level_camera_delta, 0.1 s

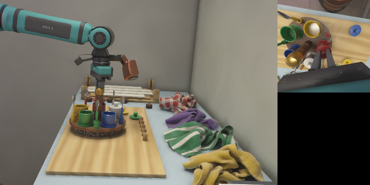R -131 303 1244, 0 100 0, -42 0 91, 17. Camera 428, 1 22 98, 100 -7 0

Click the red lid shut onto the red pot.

R500509501500500500483
